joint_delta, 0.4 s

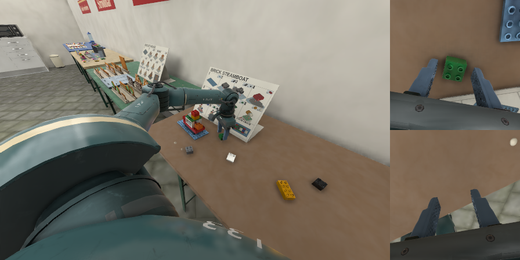R joints 111 89 -112 128 90 -89 -123, 320 -365 883, 0 0 -100, -30 -95 0, 48. L joints 80 49 -89 75 -94 82 1, 537 342 801, -1 0 -100, 42 91 0, 53. Torso joints 319. Base. Head 47 40. Camera 86 63 1256, 52 56 -64, 74 -68 0

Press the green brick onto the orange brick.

L490494498490496488493468 B500500500
